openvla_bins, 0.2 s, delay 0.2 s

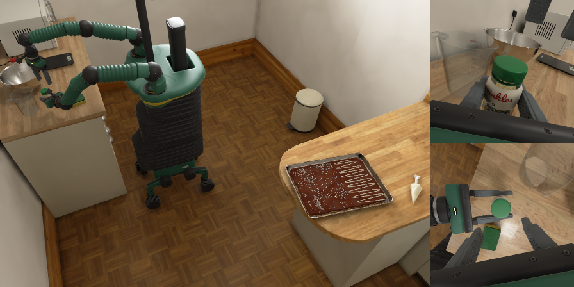R -1010 -374 1928, 0 68 74, -89 -34 31, 73. L -1038 -286 2006, -75 -24 62, 63 -58 53, 51. Base. Camera 1383, 0 -68 -73

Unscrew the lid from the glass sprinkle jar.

143 143 125 128 129 128 170 149 133 123 128 128 128 85 128 128 128
